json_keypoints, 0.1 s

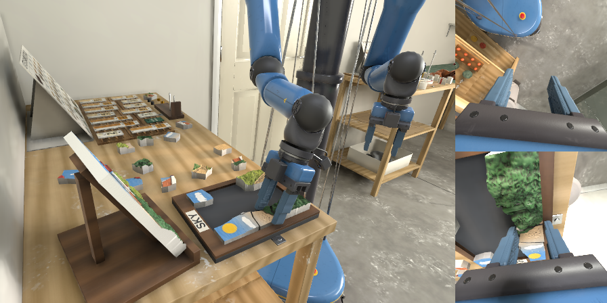R 572 23 38, 29 -19 -94, 54 84 0, 45. L 219 236 91, 0 0 -100, 0 100 0, 60. Base. Camera 1062 122 416, -83 -35 -44, -41 91 5
{"right": {"points": [537.1, 45.0, 150.5, 554.5, -4.7, 37.9, 589.6, 50.1, 37.9]}, "left": {"points": [219.0, 236.0, 211.2, 219.1, 275.6, 91.2, 218.7, 195.9, 91.3]}, "base": [0.0, 0.0, 0.000]}

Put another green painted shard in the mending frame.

{"right": {"points": [536.9, 42.9, 166.1, 554.2, -6.6, 53.5, 588.7, 47.9, 53.3]}, "left": {"points": [219.0, 235.8, 211.2, 219.1, 275.4, 91.2, 218.7, 195.7, 91.3]}}
